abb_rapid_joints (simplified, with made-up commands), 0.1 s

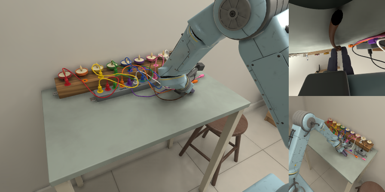R joints -22 37 -16 112 -75 55 -60, 558 -56 812, 18 -74 -65, 97 24 0, 11. Torso joints 373. Base. Camera 91 419 1244, 71 -38 -60, -45 -89 2
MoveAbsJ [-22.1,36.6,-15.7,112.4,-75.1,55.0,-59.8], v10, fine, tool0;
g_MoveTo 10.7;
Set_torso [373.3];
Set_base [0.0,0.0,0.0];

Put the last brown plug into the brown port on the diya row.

MoveAbsJ [-19.6,32.8,-14.1,110.9,-70.2,55.3,-62.3], v200, fine, tool0;
g_MoveTo 0.0;
Set_base [-0.1,0.0,0.0];
